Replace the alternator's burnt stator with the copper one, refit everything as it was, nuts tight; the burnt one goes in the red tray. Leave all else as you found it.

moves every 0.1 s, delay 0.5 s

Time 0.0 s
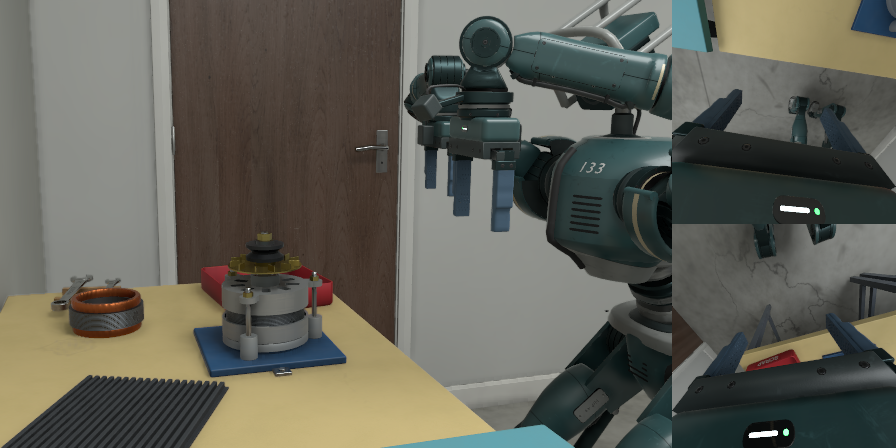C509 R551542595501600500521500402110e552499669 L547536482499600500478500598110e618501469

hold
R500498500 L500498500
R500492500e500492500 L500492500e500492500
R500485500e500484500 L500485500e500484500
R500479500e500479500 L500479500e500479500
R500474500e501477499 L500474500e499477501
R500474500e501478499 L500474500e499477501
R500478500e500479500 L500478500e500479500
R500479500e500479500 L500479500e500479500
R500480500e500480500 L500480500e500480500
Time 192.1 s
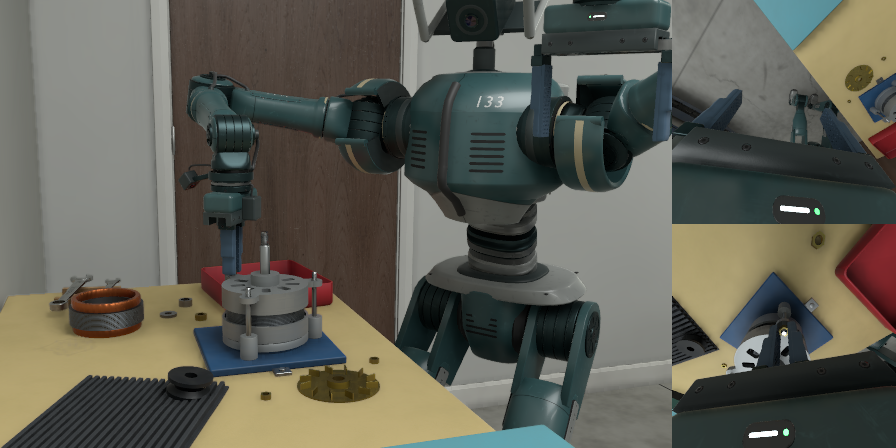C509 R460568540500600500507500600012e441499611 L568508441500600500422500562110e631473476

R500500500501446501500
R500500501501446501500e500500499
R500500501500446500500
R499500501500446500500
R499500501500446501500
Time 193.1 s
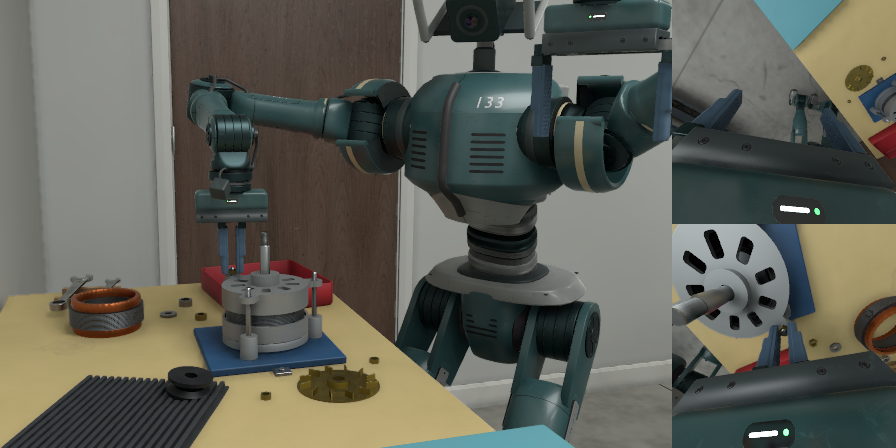C509 R460568540501600500407500463012e440501612 L568508440500600500422500562110e631473476

R499500500500446501500
R499500500500445501500
R499500500500446501500e500499501
R499500500500446501500
R499500500500446501500
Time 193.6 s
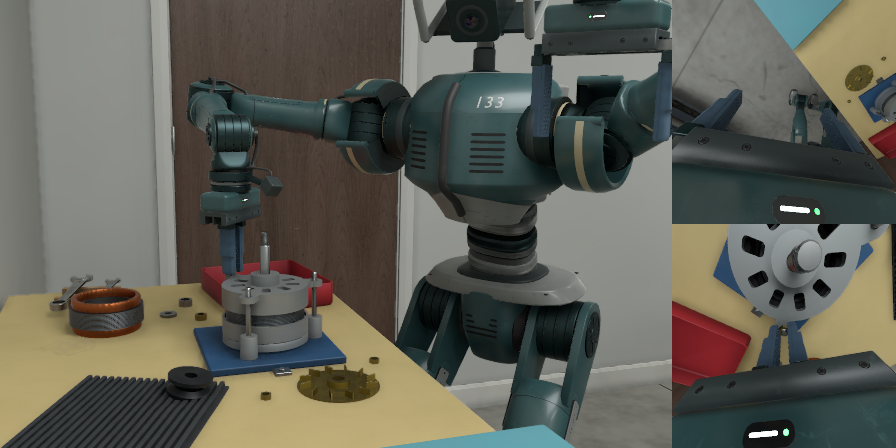C509 R460568540501600500481500402012e440501611 L568507441500600500422500562110e631473476

R499500500500446501500
R499500500500446501500e500500500
R499500499500450501500
R499500499500468501500
hold
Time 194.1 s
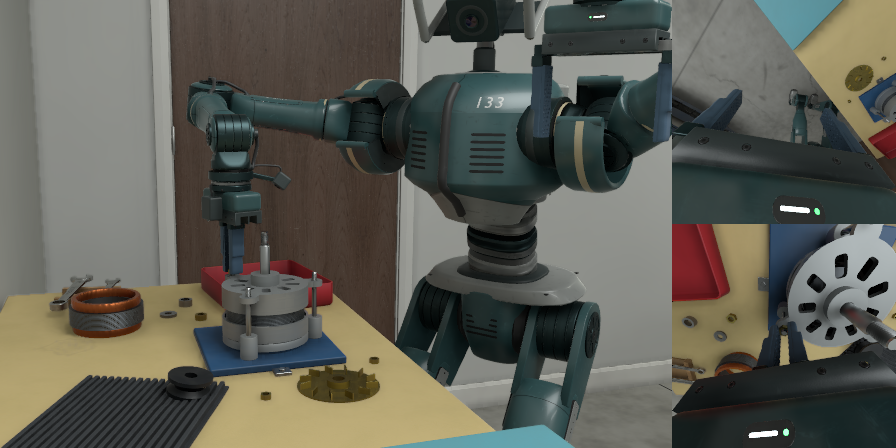C509 R460568540501600500580500440012e440502612 L568508441500600500422500562110e631473476

hold
hold
R499500499500500500510
R499500499500500500508
R500500500
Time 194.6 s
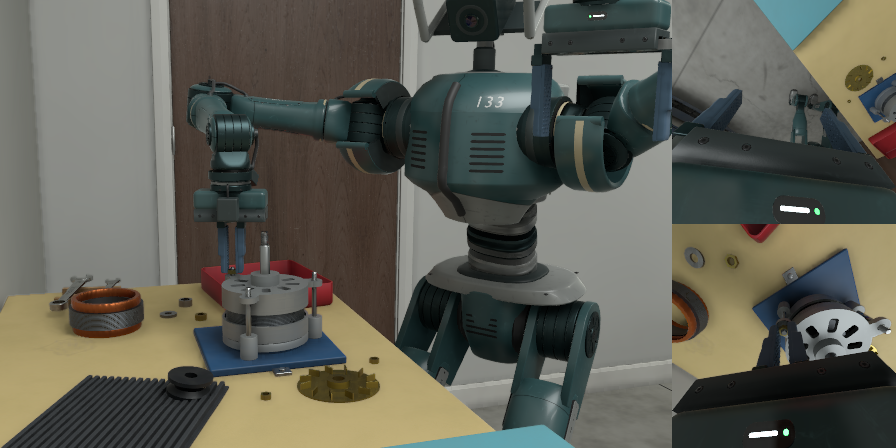C509 R460568540500600500600500504012e440502611 L568507441500600500422500562110e631473476

hold
R501500500500512501500
R500500500500533500500e500498501
R500500500500548500500
R500500500499552500500
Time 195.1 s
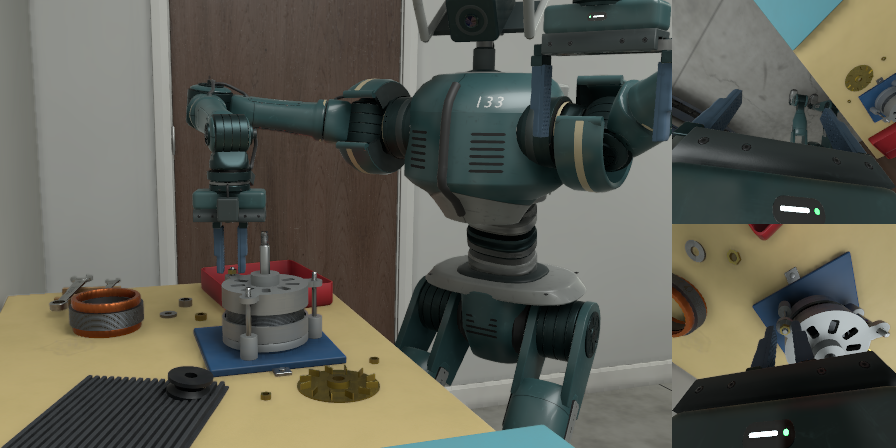C509 R460568540500600500600499505020e440502611 L568508441500600500422500562110e631473476

R500500500499552500500e501497499
R500500500500553499500
R500500500500553499500
R500500500500554500500
R500500500499553500500e500498501
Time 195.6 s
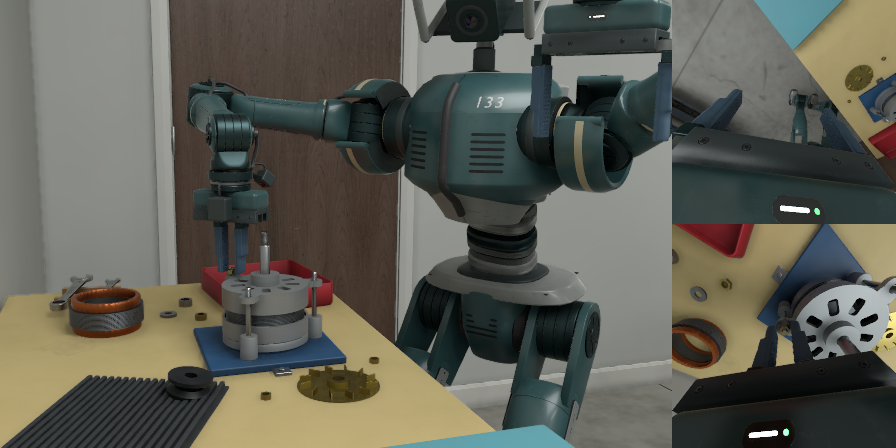C509 R460568540500600500585500447020e440502611 L568508441500600500422500562110e631473476

R500500500499552500500
R500500500500553499500
R500500500500553499500e501497498
R500500500500553500500
R500500500500553500500
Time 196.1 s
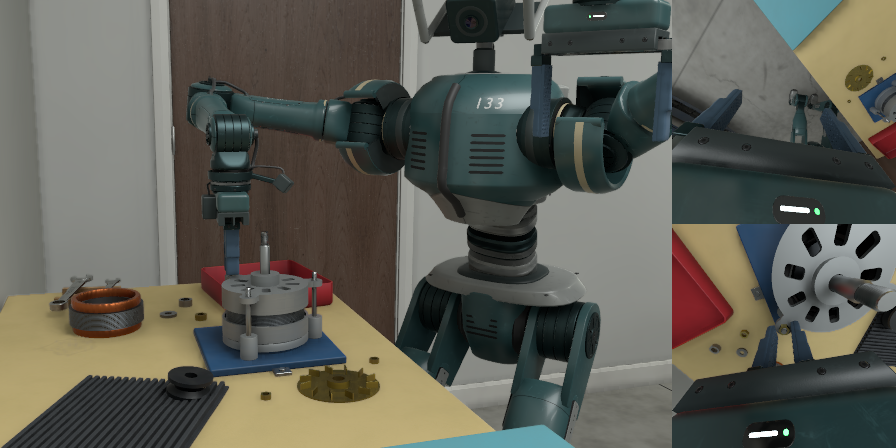C509 R460568540500600500503500400020e440501611 L567507441500600500422500562110e631473476

R500500500500553500500
R500500500499554500500e500498501
R500500500499541500500
R500500500500520500500
hold
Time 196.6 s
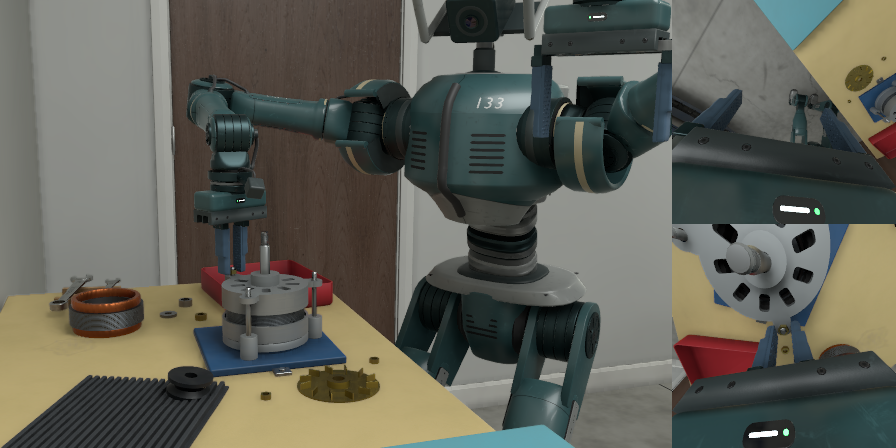C509 R460568540500600500419500442020e440500611 L568508441500600500422500562110e631473476

hold
hold
R500500500500500500480
hold
hold
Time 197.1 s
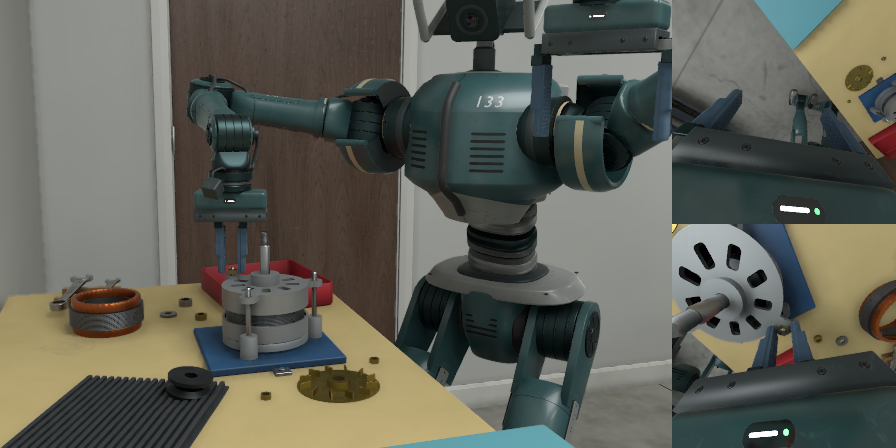C509 R460568540500600500400500496020e440500611 L568508441500600500422500562110e631473476

hold
R499500500500488500500
R499500500500467500500
R499500500500453500500e500499502
R499500500500449500500
R499500500500448501500
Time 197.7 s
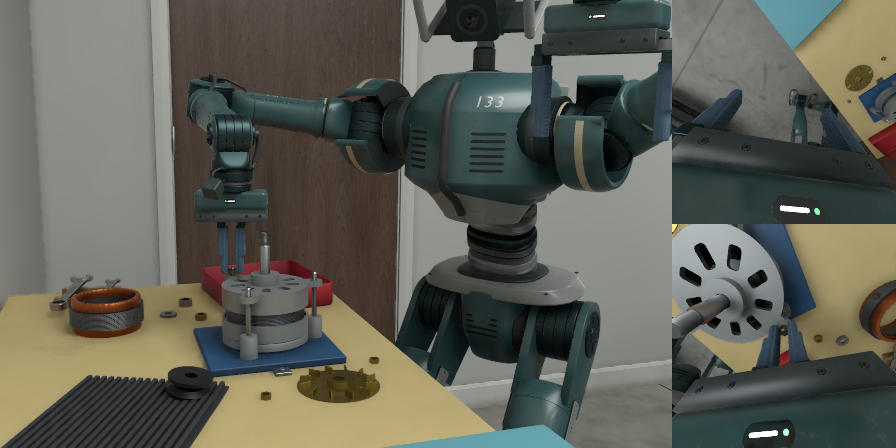C509 R460568540500600500400500496012e440500611 L568508441500600500422500562110e631473476

R499500500500447501500
R499500500500447501500
R499500500500447501500e500500500
R499500500500447501500
R499500500500448501500
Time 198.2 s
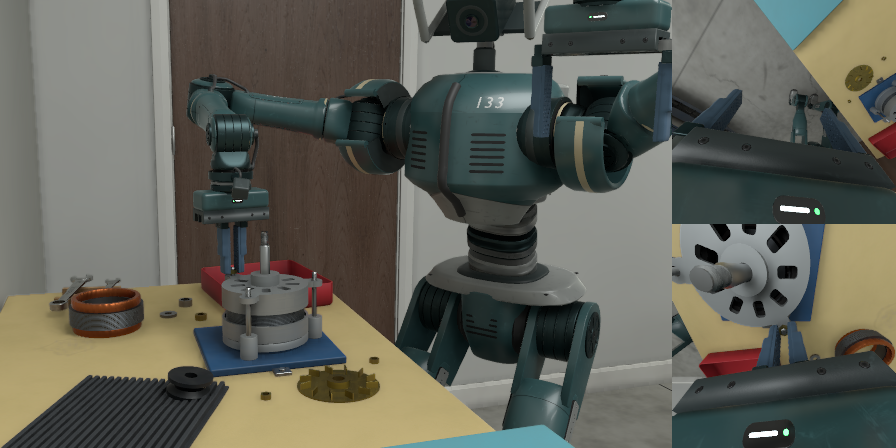C509 R460568540501600500426500433012e440501611 L568508441500600500422500562110e631473476

R499500500500448501500e500498501
R499500500500448501500
R499500500500447501500
R499500500500447501500
R499499500500448501500
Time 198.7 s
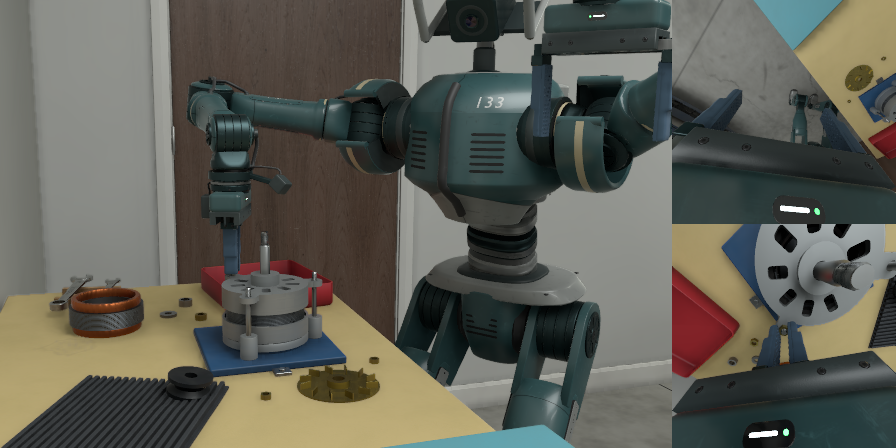C509 R460568540501600500515500401012e440502612 L568508441500600500422500562110e631473476

R499497500500448501500e500499501
R499496500500459501500
R500496500500479501500
R500499500
hold
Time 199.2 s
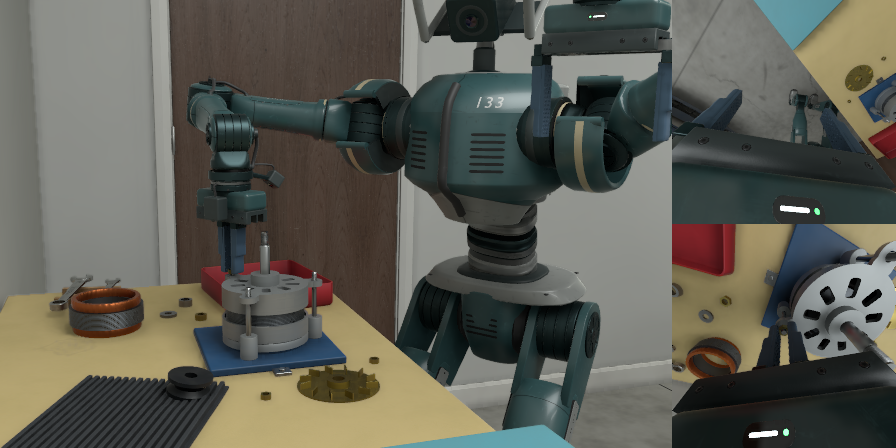C509 R460568540501600500590500457012e440502612 L568508441500600500422500562110e631473476

hold
R500491500500508500500
R499482501500517500500
R496480502500529500500
R493485503500540499500e501493506
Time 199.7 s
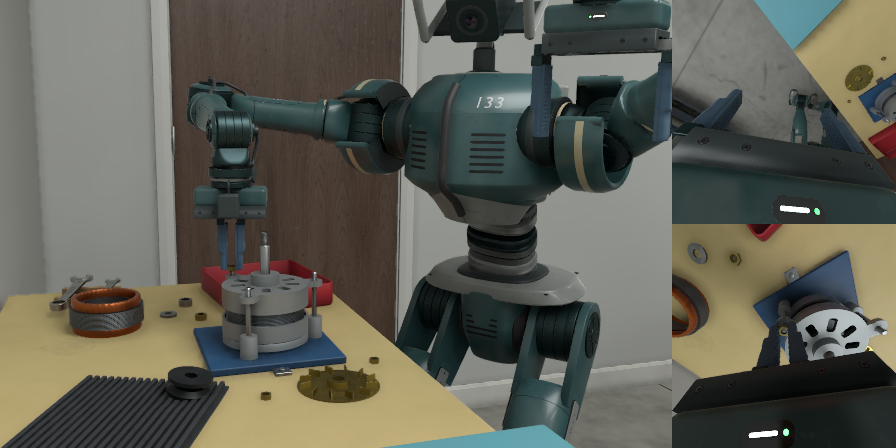C509 R460566540500600500600500503012e440502612 L568508441500600500422500562110e631473476

R488492504500545499500e501495507
R484498506500546500500e501498509
R480505507500545500500e500503511
R477510508500546500500e500504512
R476513509500546500500e500506512
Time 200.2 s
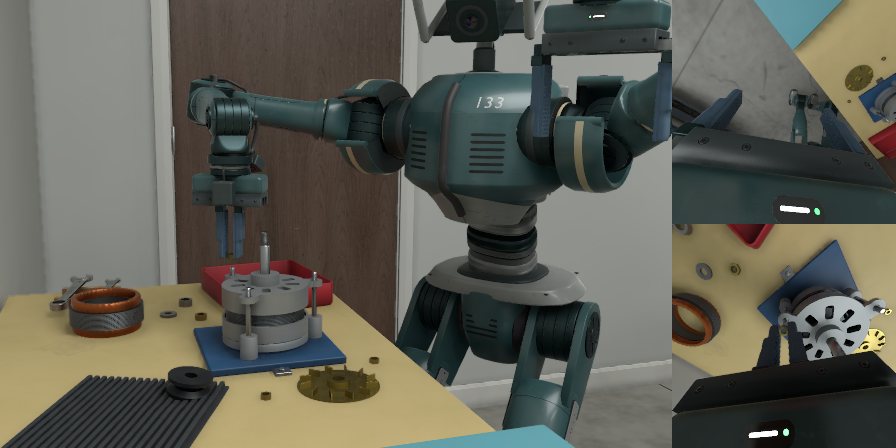C509 R458559540500600500593500463012e441499613 L568507441500600500422500562110e631473476

R476514509499546500500e501505512
R477515508499546500500
R479515507500546500500
R481517507500546500500
R484519506500546500500
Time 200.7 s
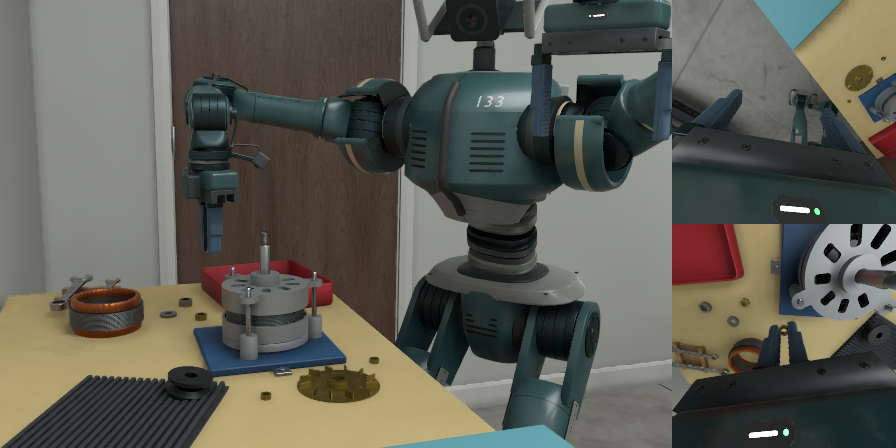C509 R449561544500600501541500409012e441500619 L568508441500600500422500562110e631473476

R486520505500546500500
R488521504499546500500e500503502
R491523503499546500500
R493524502500546500500
R496527502500546500500
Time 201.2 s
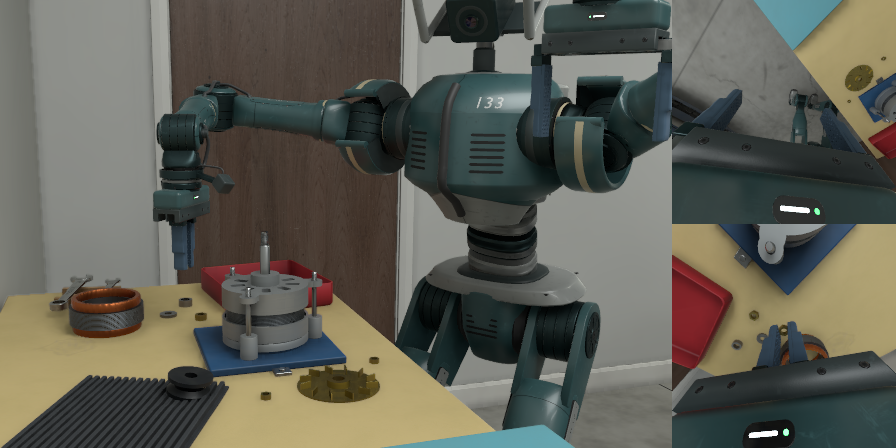C509 R437571548500600500450500413012e441504622 L568508441500600500422500562110e631473476

R498527501500544500500
R499523500499532500500
R500519500499519500500
R500516500500509500500
R500514500
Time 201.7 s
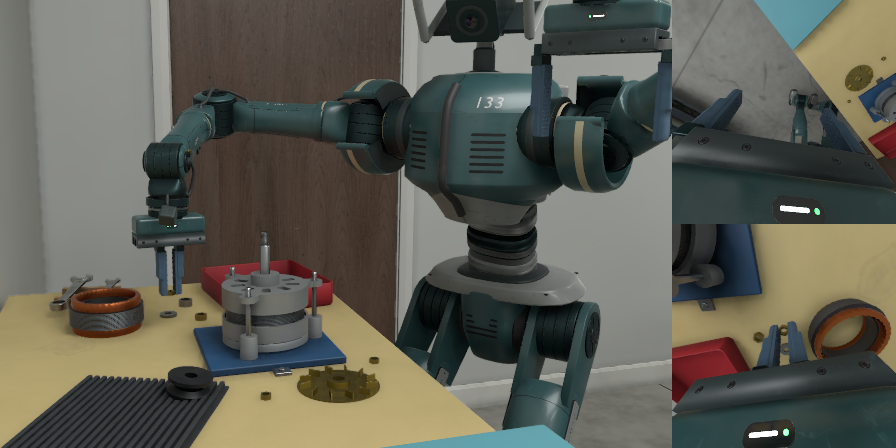C509 R432582550500600500404500473012e441507622 L568508441500600500422500562110e631473476

R500508500
R500503500
hold
hold
R500500500
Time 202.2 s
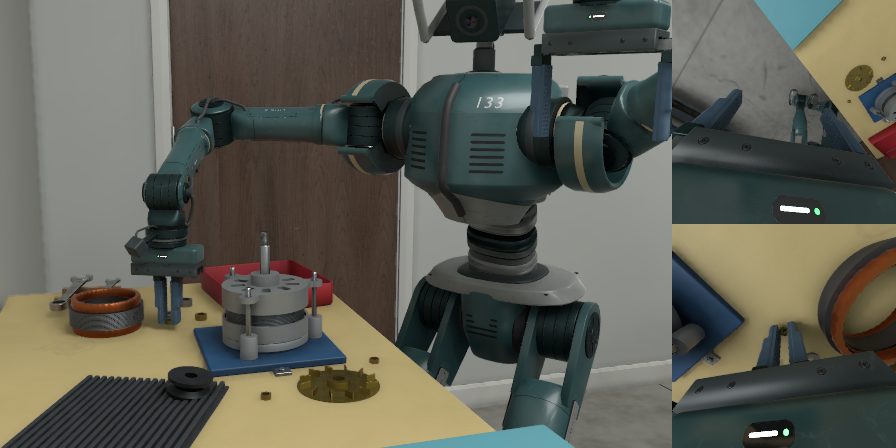C509 R432594550500600500401500515012e440511619 L568508441500600500422500562110e631473476

hold
hold
hold
R500500500500500500511
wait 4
R500492500
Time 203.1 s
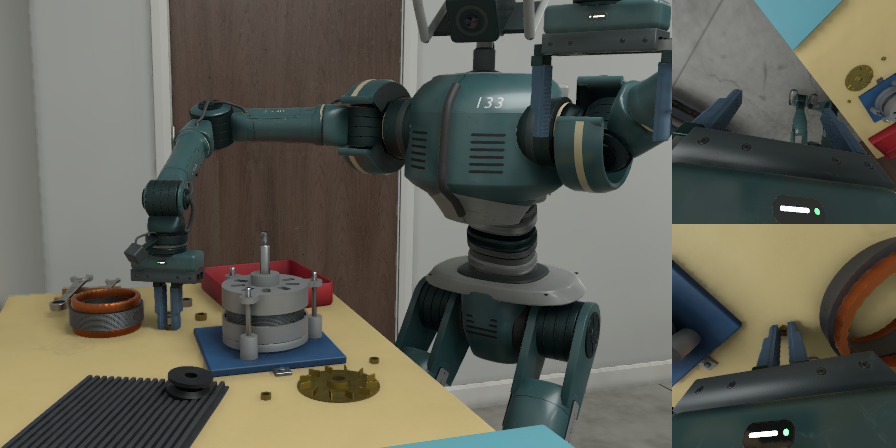C509 R432595550500600500401500515012e440511619 L568508441500600500422500562110e631473476

R500481500
R500466500500499500500
R501454500
R506448497500499500500
R511448495500499500500
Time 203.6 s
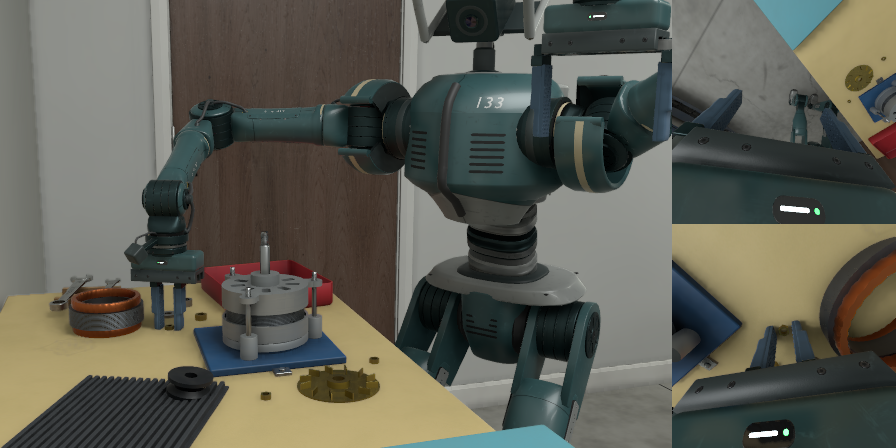C509 R432592550500600500401500515023e440511620 L568508441500600500422500562110e631473476

R519452490e501482495
R527458485500499500500
R535464480
R539470478501499499500
R541473478501498499500
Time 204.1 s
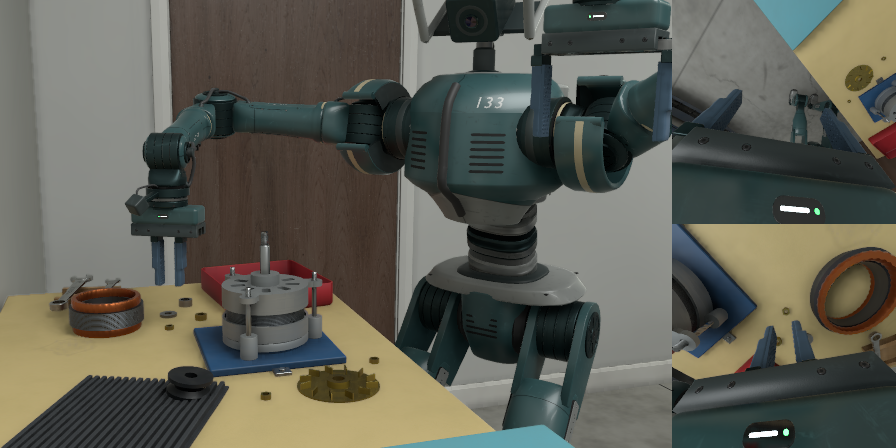C509 R434570549500600500401500513023e441505623 L568508441500600500422500562110e631473476

R541474477
R542475477500499500500e505480469
R541475477e507479469
R535483480500499500500e507485472
R527495485e506492478
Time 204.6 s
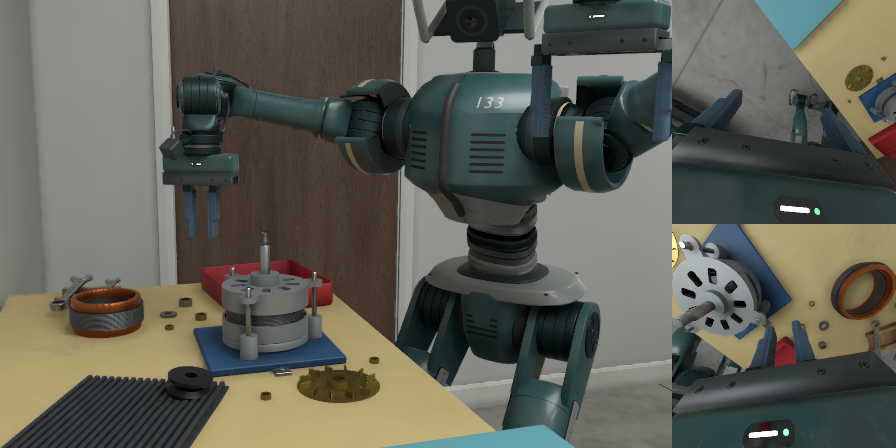C509 R455549537500600500401500511023e441496613 L568508441500600500422500562110e631473476

R517507490
R509516495499499499500
R503514499
R501506500
hold
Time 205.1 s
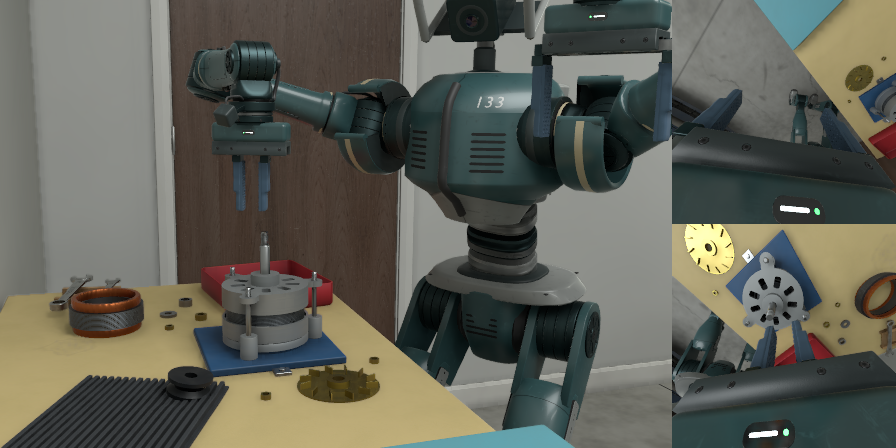C509 R472541528499600500400499510023e444487597 L568508440500600500422500562110e631473476

hold
R499509500500500500535
R499518500
R500524500
R500525499
R500525500
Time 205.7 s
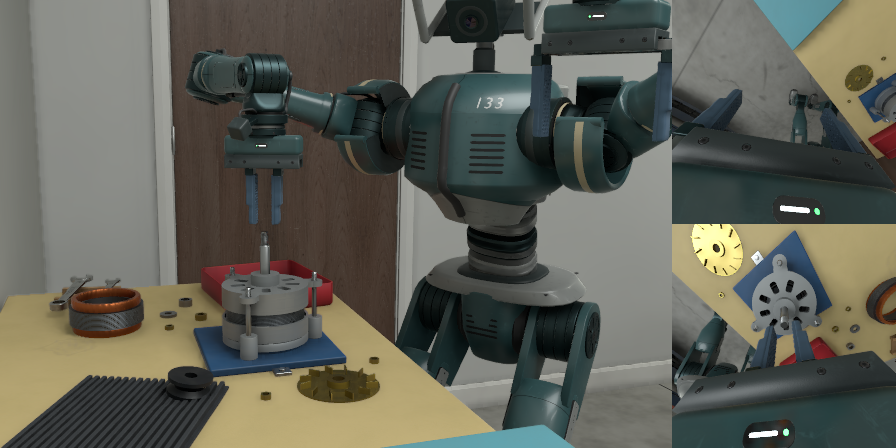C509 R475546526500600499400500509023e444489596 L568508441500600500422500562110e631473476

R500525500
R500523500
R500521500
R500517500
R500514500
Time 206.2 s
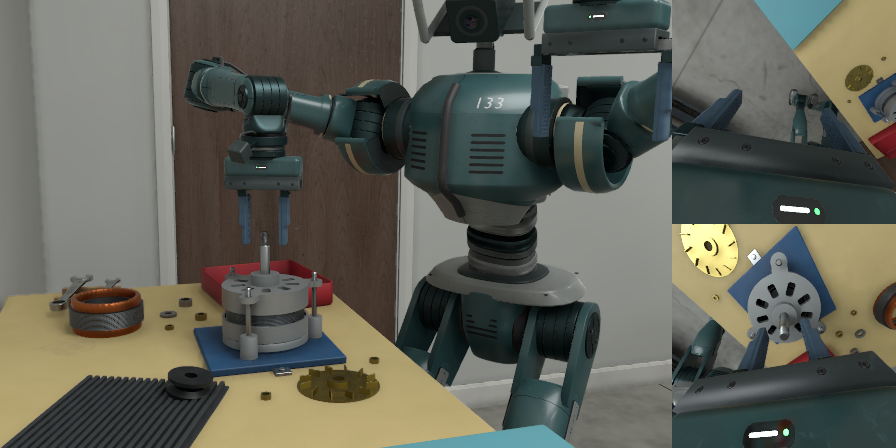C509 R474556526500600500400500509054e443494595 L568508441500600500422500562110e631473476

R500508500
hold
R500500500
hold
R500500500500500500460
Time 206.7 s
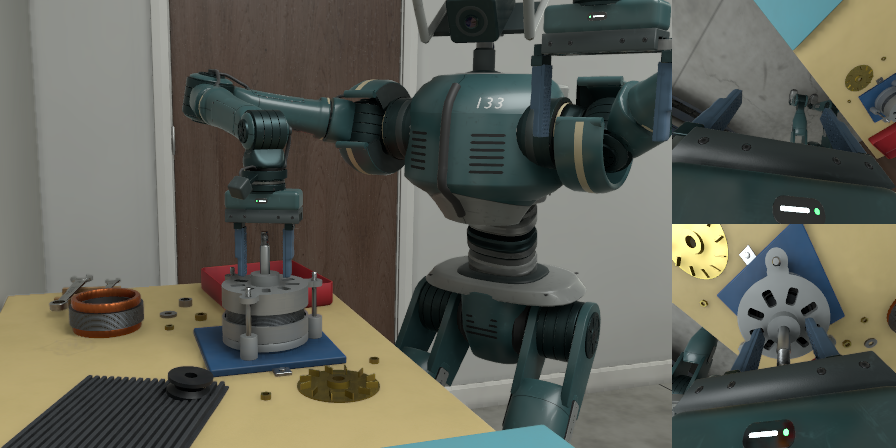C509 R474567526500600500400500509058e442499593 L568508441500600500422500562110e631473476

R500500500500500500460
R500500500500500500460
R500500500500500500460
R500500500500500500490
R500500500500500500490
R500499500500500500490
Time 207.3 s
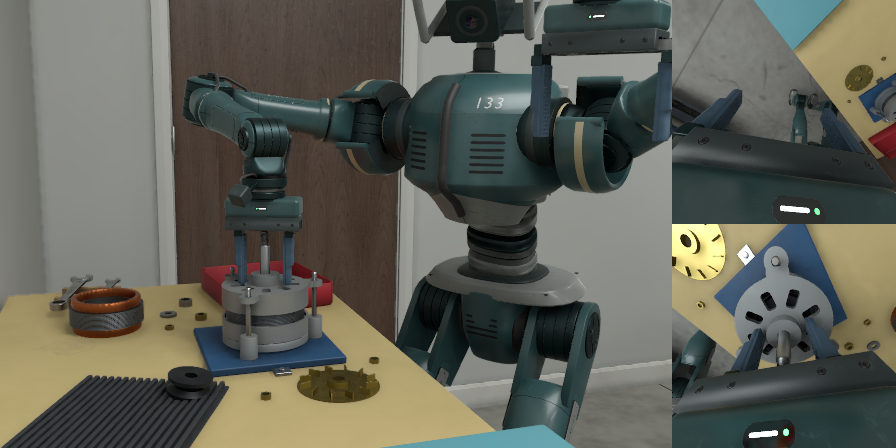C509 R474569526500600499400500509050e442500593 L568508441500600500422500562110e631473476

R500496500e501494500
R500491500
R500487500
R500483500
R500480500
R500472500
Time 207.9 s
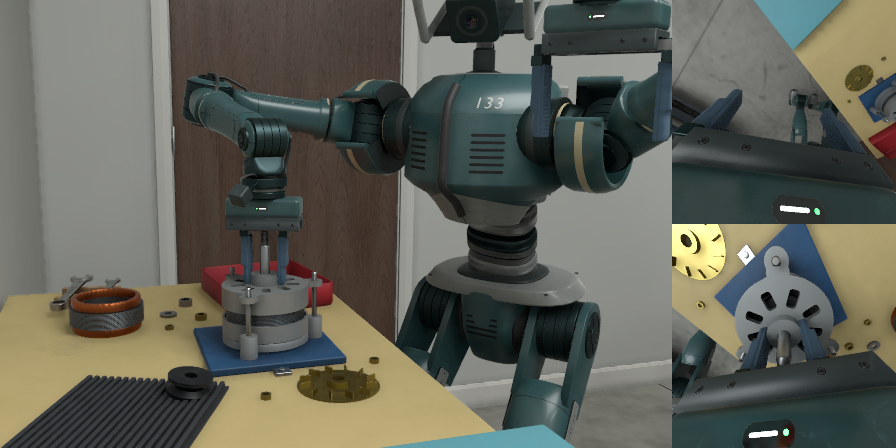C509 R475569526500600499400500509041e442499593 L568508441500600500422500562110e631473476

R500465500
R500460500
R500459500
R501458500
R501464501
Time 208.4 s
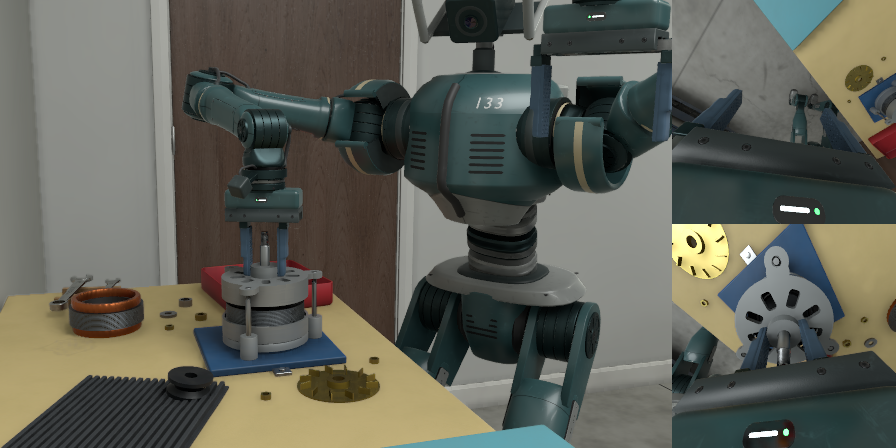C509 R475564526501600500400501509041e443496594 L567508440500600500422500562110e631473476

R499466500
R491470498e504487501
R482476495e504489500
R469489491
R457499487
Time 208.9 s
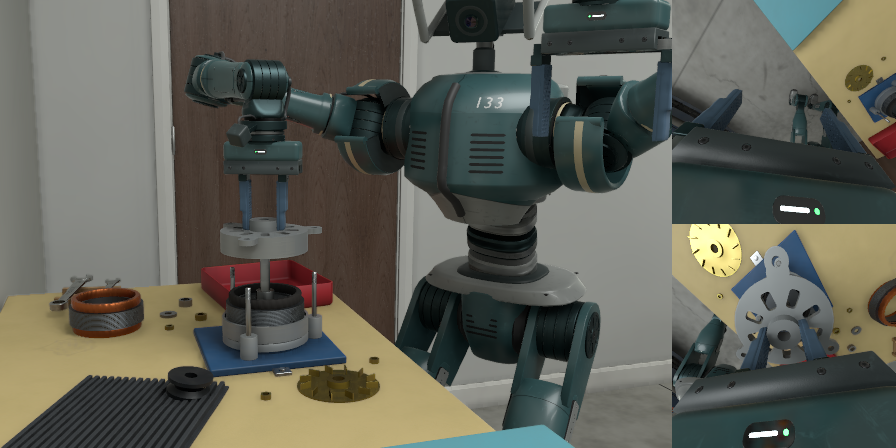C509 R474544526500600499400500509041e445488596 L567508441500600500422500562110e631473476

R450506485
R450508486
R450511486
R452516486500500501500
R459527488
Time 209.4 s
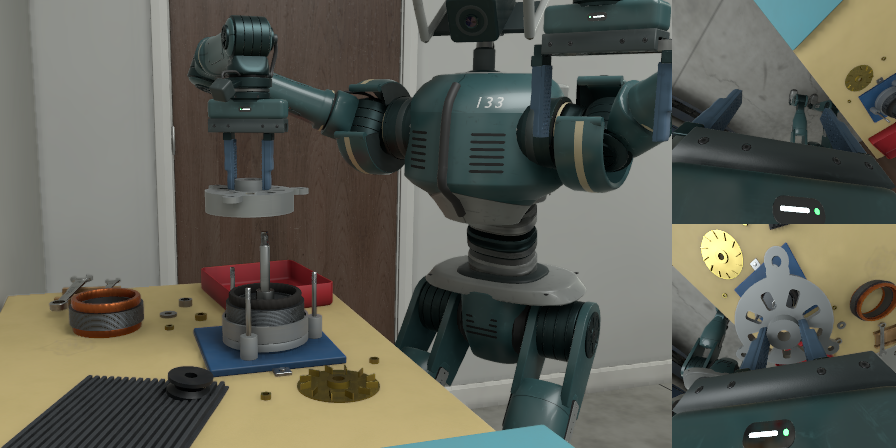C509 R462533522501600500400501509041e445486596 L568508441500600500422500562110e631473476

R468538490
R481546494
R491551497e497520496
R497553499e497521497
R500553500e498521497
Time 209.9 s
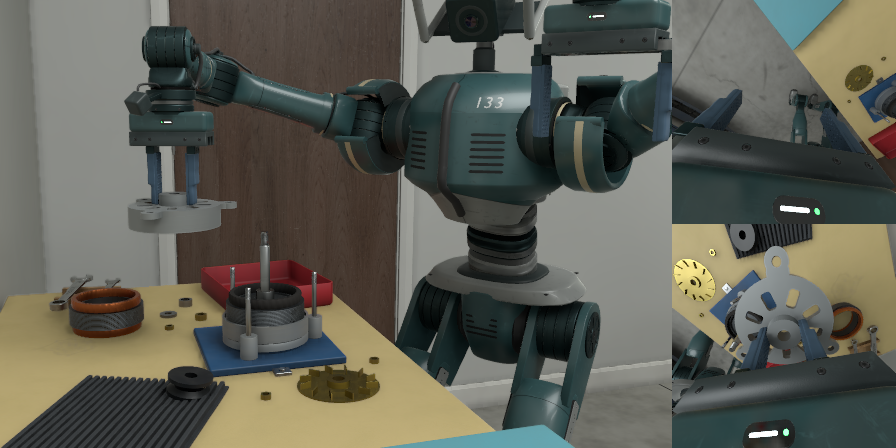C509 R438540516500600500400500509041e445492590 L567508441500600500422500562110e631473476

R501549500
R501541499
R500530500
R500520500
R500514500
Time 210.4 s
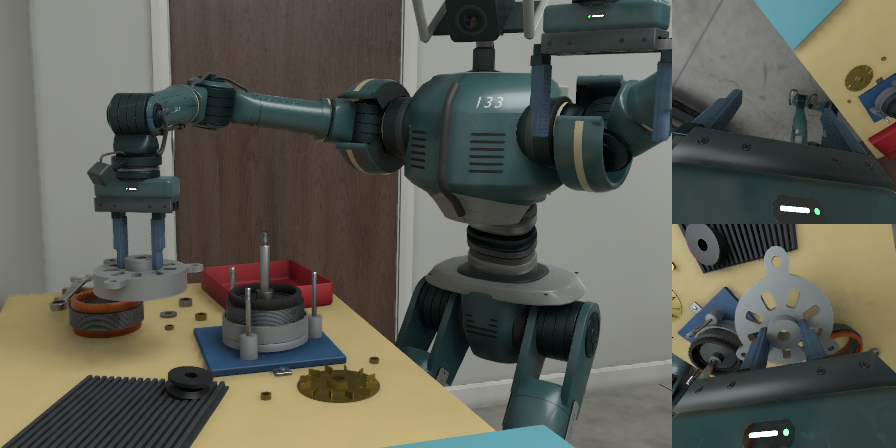C509 R430566514500600500400500509041e443504587 L567508441500600500422500562110e631473476

R501512500
R500506500
R500501500
hold
hold
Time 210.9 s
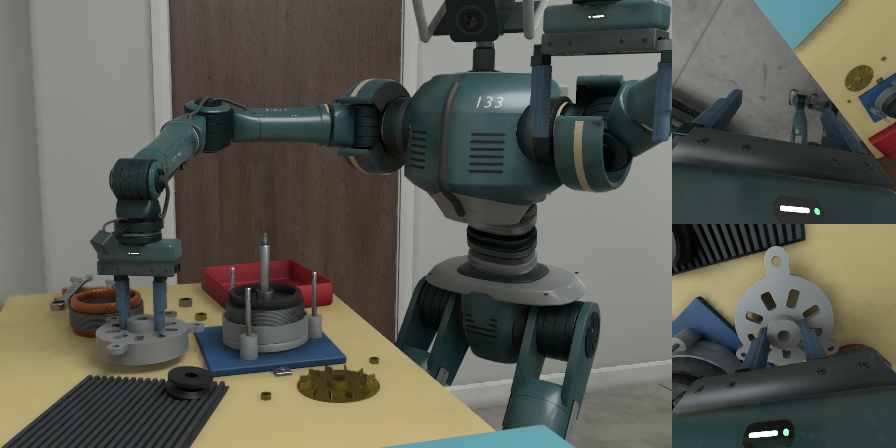C509 R431585514500600500400500509041e444511585 L567508441500600500422500562110e631473476

R500499500
hold
hold
hold
R500498500
hold
hold
hold
R500500500500500500517
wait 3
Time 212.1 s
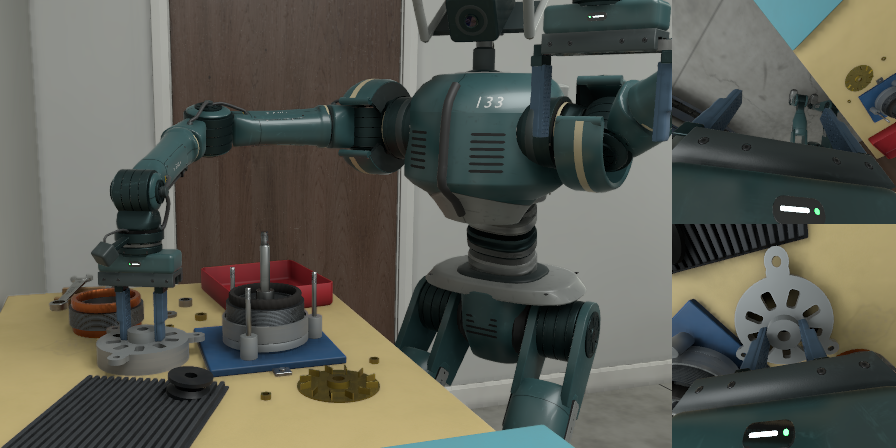C509 R431587514500600500400500509041e444512585 L567508441500600500422500562110e631473476

R501498500
R501490500
R501479501
R502465501498500500500
R505455501495500500500
R511451503494500501500
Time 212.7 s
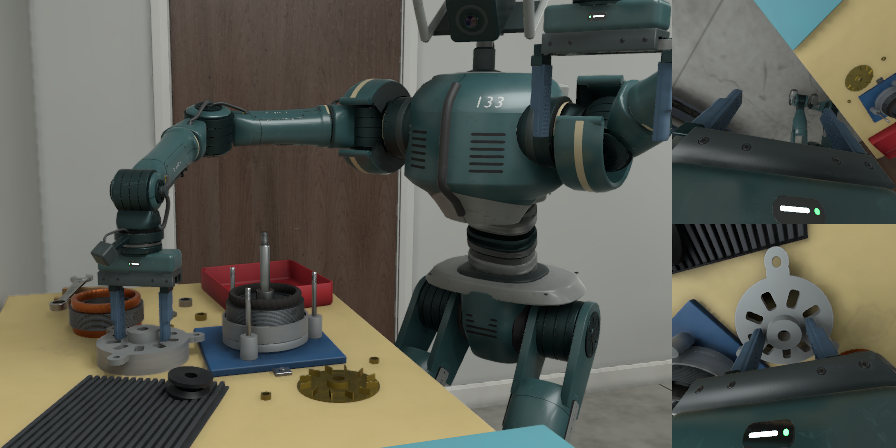C509 R431587514500600500400500509058e444512585 L568508441500600500422500562110e631473476

R519452505494500501500
R527456508494500500500
R533461510494500500500
R537465512494500500500
R539469513495500500500e501484519
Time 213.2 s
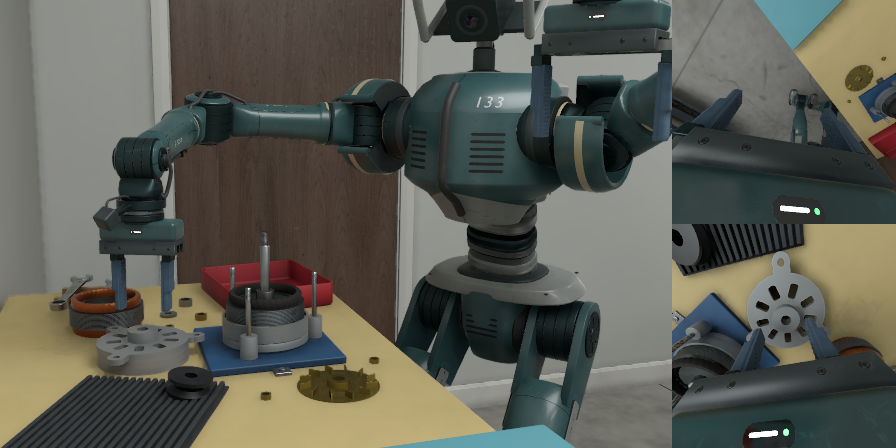C509 R432570514500600495400500509058e442504592 L568508441500600500422500562110e631473476

R540470513495500500500
R541471512495500500500
R540475512494500500500
R538482511493500500500
R531499509493500500500
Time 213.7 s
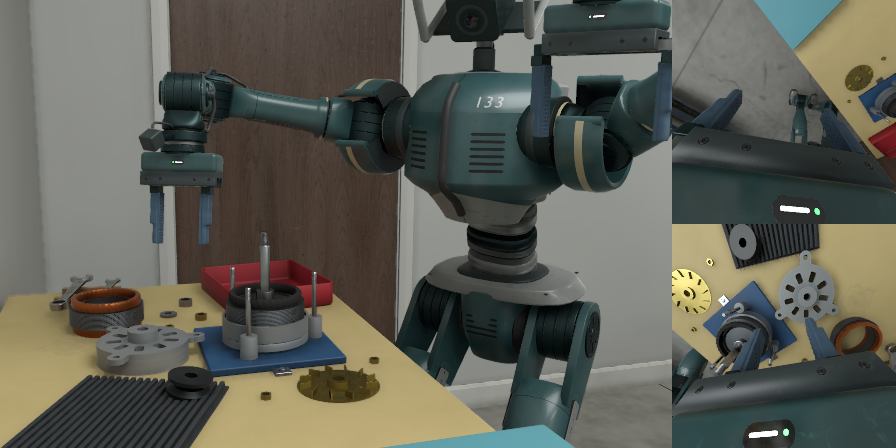C509 R449548519498599483400500509058e442495604 L568508441500600500422500562110e631473476

R523517506493500500500
R513536503494500500500
R505547500494500500500
R501550499494500500500e497520505
R500546499495500500500
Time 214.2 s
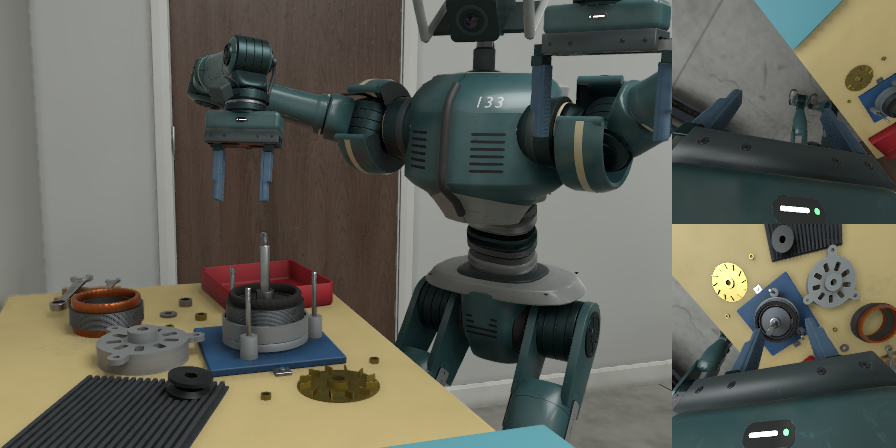C509 R470536525497596472400500509058e442491610 L568508441500600500422500562110e631473476

R500537499496499500500
R500525499497500500500
R500512500
hold
R500500500
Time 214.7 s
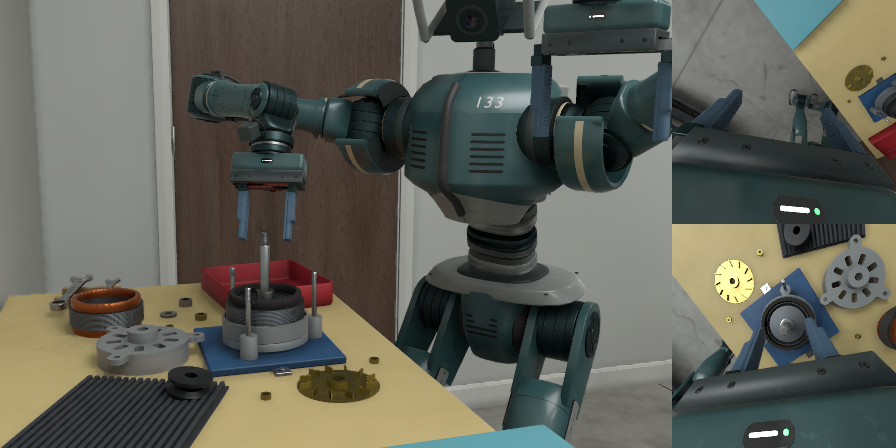C509 R474557526496592461400500510058e440501613 L567507441500600500422500562110e631473476

hold
R500501500
R500506500
R500511500
R499512499
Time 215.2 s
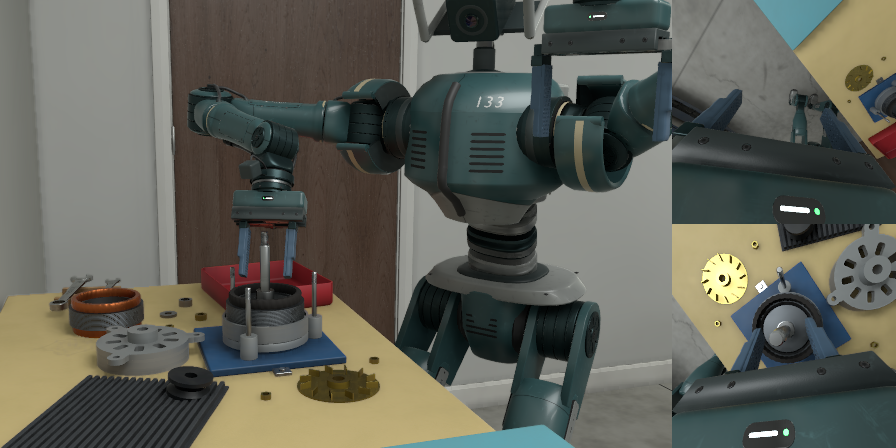C509 R475566526496591458400500509058e440504614 L568508441500600500422500562110e631473476

R499511500
R500510500
R500509500
R500506500
R500502500
hold
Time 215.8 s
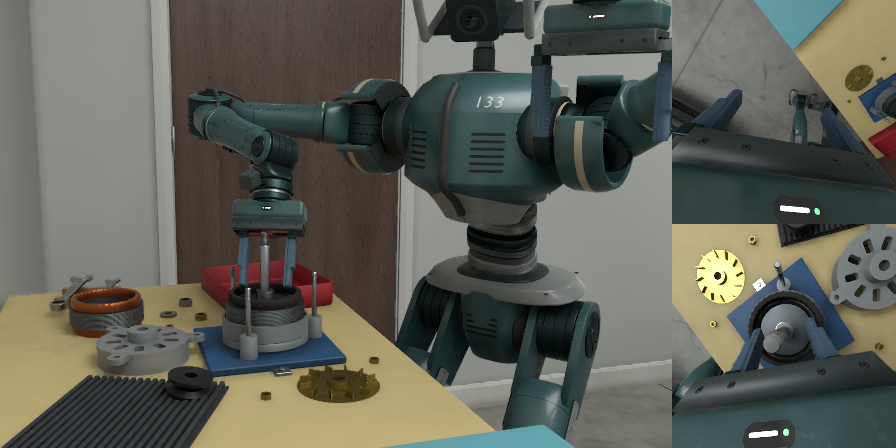C509 R474571526496591458400500509058e440507613 L568508441500600500422500562110e631473476

hold
R500501500500500500524
hold
hold
hold
hold
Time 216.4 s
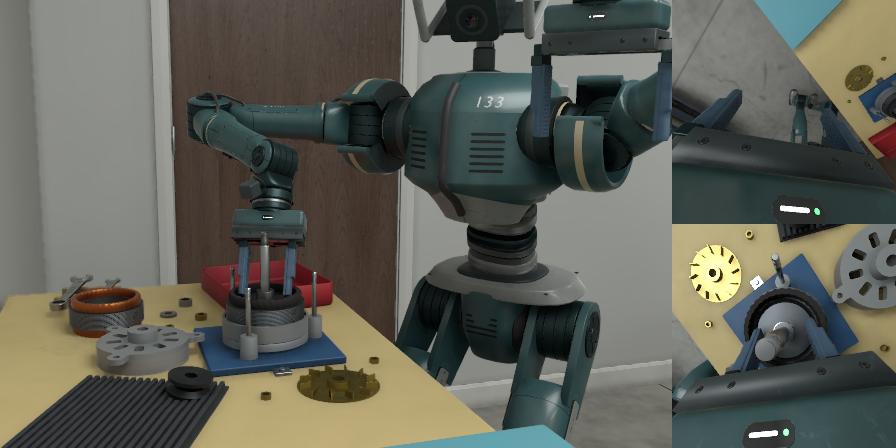C509 R474574526496591458400500509058e440508613 L568508441500600500422500562110e631473476

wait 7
R500497501
R500494501
R500489501
R500484502
R500478502e501488505
R500473501
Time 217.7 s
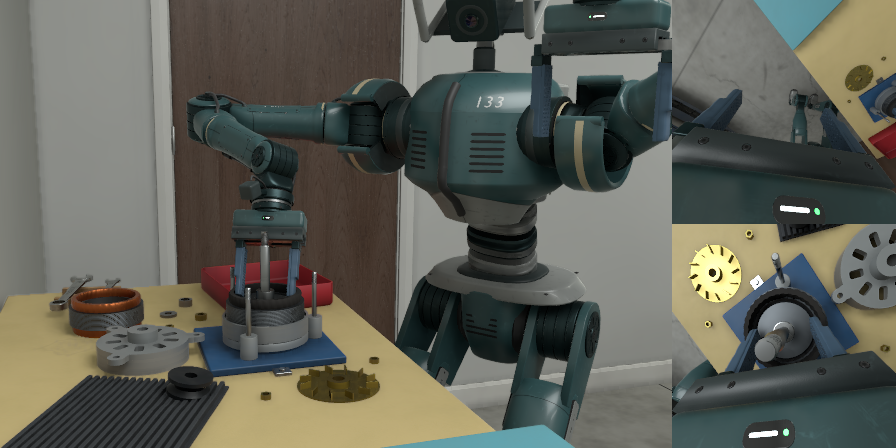C509 R475574526496591458400500509069e440508613 L568508441500600500422500562110e631473476

R500469500
R500468500
R500467500
R500465499
R500454498
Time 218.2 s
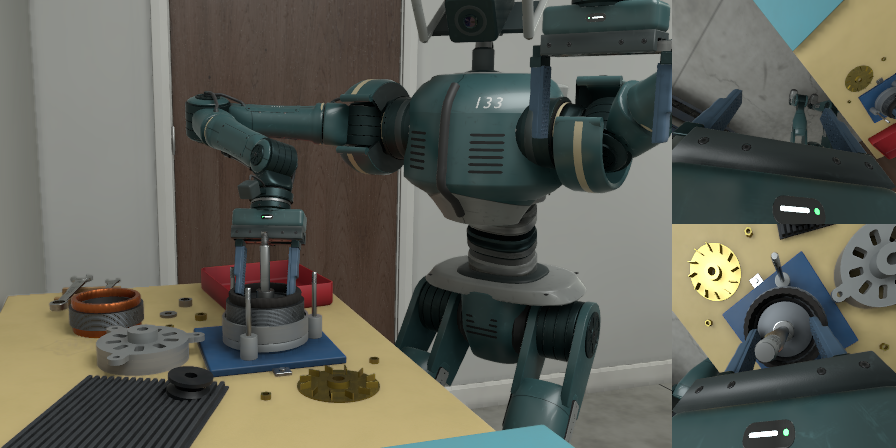C509 R474573526497592460400501510069e440506612 L567508440500600500422500562110e631473476

R500444496496499502500
R501439496496498502500
R502447499498495501500e504480506
R501446499498490500500e504482507
R502447500498486500500e504484507
